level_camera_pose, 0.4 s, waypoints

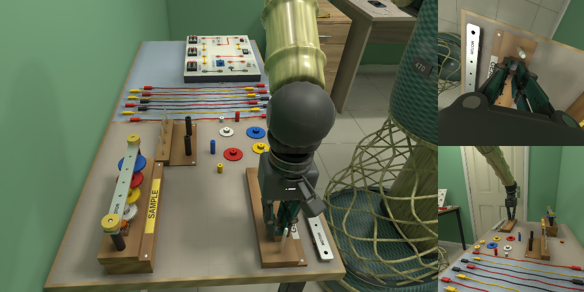R 109 447 315, 1 100 -1, -100 1 -5, 14. Camera 499, 0 65 76, 100 -1 0
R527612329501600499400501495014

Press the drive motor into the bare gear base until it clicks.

R527615329501600498400501495000
